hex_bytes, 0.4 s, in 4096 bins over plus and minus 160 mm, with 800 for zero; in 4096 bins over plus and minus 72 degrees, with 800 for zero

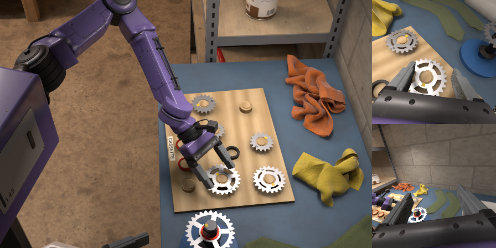R -59 855 401, 89 7 45, 46 -9 -88, 94. L 87 1144 790, 56 64 -52, -68 0 -74, 78. Base. Camera 1210, 0 76 65, 100 0 0

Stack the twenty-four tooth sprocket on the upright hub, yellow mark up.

80080080080080080000078E7F686B8008008002B0800800800
